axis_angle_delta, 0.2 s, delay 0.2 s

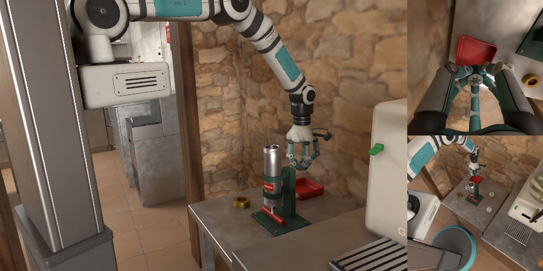R 694 -130 837, 0 1 -100, -55 84 0, 25, tips 0 -20 146, 20 -7 146, 13 17 147, -12 16 146, -19 -6 146. Base. Camera -219 -647 1224, 63 73 -25, 74 -67 -8

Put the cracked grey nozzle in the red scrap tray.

position: 0.0 -0.2 -0.8; rotation: -0.36 -0.92 0.14 0.1; gripper: 1.0; thumb: 0.0 1.1 -0.5; index: -1.3 0.4 -0.6; middle: -0.9 -1.2 -0.8; ring: 0.8 -1.1 -0.7; little: 1.4 0.4 -0.7
base: 0.0 0.0 0.0
